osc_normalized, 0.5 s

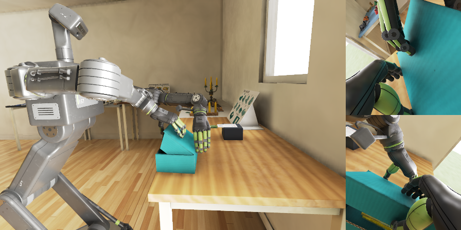R 470 13 133, 14 23 -96, 99 -6 13, 63, tips 15 9 124, 21 86 125, 4 89 126, -12 88 122, -27 89 109. L 581 30 69, 4 -5 -100, 3 100 -5, 80, tips 14 0 125, 20 -95 126, 4 -95 125, -13 -97 121, -28 -96 107. Base. Camera 566 -741 360, -12 98 -18, 99 11 -4

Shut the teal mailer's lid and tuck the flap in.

[-0.074, 0.016, -0.133, -0.002, -0.161, 0.002, -0.05, 0.004, -0.012, 0.000, 0.000, 0.000, 0.000, 0.000, -0.015, -0.008, 0.000, 0.000, 0.000, 0.000, 0.000, 0.000, 0.000, -0.002, 0.001, 0.000, 0.000, 0.000, -0.57, 0.003, 0.014, 0.000, -0.002, -0.010, -0.002, 0.000, -0.004, 0.000, 0.000, 0.000, 0.000, 0.000, 0.000, 0.000, 0.000, 0.000, 0.000]
